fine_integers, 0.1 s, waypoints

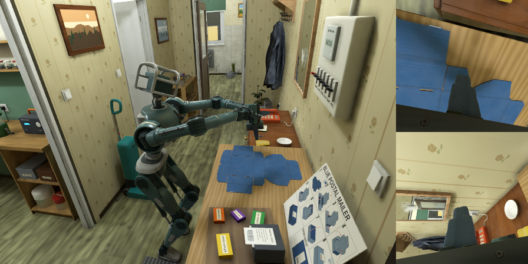R 676 89 333, 77 61 -18, 8 -37 -92, 0. L 627 203 101, 17 -2 -98, 98 1 17, 0. Base. Camera 587 -1223 856, -23 87 -44, 97 22 -7
67624,8871,33329,-17713,5075,-9019,0,62715,20307,10110,21183,21287,1684,0,0,0,0

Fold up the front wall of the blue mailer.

71102,259,28624,-15530,12995,-7419,48,62697,20307,10053,21177,21291,1638,0,0,29,1
